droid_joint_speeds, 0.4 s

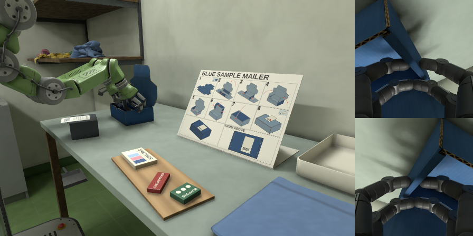R joints -21 -24 68 65 16 -97 -63, 555 -77 864, 50 -6 -86, -32 91 -25, 10, tips 19 -11 132, 18 15 129, -18 7 132, -18 -6 131. L joints -9 -19 52 80 146 98 38, 573 135 865, 53 -1 -85, 44 86 26, 11, tips 19 14 131, 18 -13 129, -18 -7 131, -18 6 132. Torso joints 686. Base. Camera 27 -1114 1141, 57 78 -27, 80 -60 -2

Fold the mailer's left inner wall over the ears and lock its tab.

[0.00, 0.00, 0.00, 0.00, 0.00, 0.00, 0.00, 0.83, 0.000, -0.017, -0.002, 0.000, 0.015, 0.000, 0.000, 0.022, 0.001, 0.000, -0.020, -0.001, 0.00, 0.00, 0.00, 0.00, 0.00, 0.00, 0.00, 0.83, 0.000, 0.015, 0.001, 0.000, -0.019, -0.001, 0.000, -0.022, 0.001, 0.000, 0.019, 0.001, 0.000, 0.000, 0.000, 0.000]
